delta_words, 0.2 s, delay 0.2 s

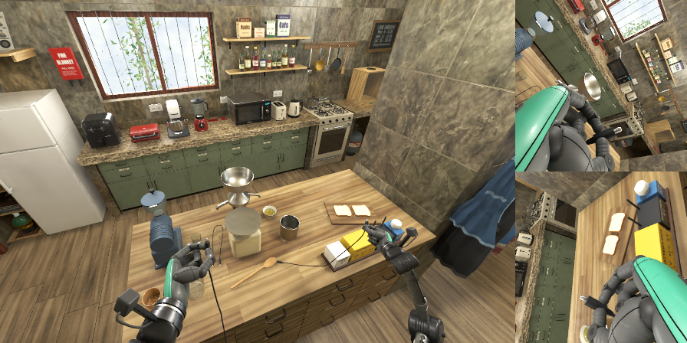R 448 713 601, -57 13 81, 74 50 45, 0, tips 19 36 106, 19 56 108, 7 46 63, -11 43 55, -22 42 51. L -110 437 305, 70 -4 71, 67 -29 -68, 1, tips 18 -35 106, 19 -56 108, 6 -46 63, -10 -44 56, -23 -42 51. Base. Camera 1155, 0 58 81, 100 0 0

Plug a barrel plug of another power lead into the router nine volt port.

R right 30 down 98 near 14 tipnear 14 ccw 4 tipleft 3t502519488i504482487m500500500r500500500l500500500 L right 0 tipaway 0 close 1t501492496i502509495m500500500r500500500l500500500 B500500500
